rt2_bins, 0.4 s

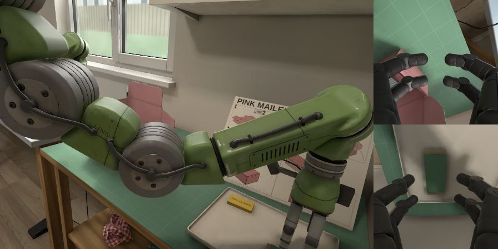R 427 -570 87, 0 0 -100, 100 5 0, 62, tips 19 -39 146, 18 39 147, -18 38 146, -18 -38 146. L 404 228 133, 10 4 -99, 48 87 8, 21, tips 19 19 131, 18 -18 130, -18 -19 130, -18 19 130. Base. Camera 8 -584 417, 75 57 -33, 63 -77 9

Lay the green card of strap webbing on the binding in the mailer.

0 128 128 117 128 129 128 130 128 128 128 128 128 128 128 128 128 128 128 128 128 128 128 128 128 128 211 128 128 128 128 128 128 128 128 128 128 128 128 128 128 128
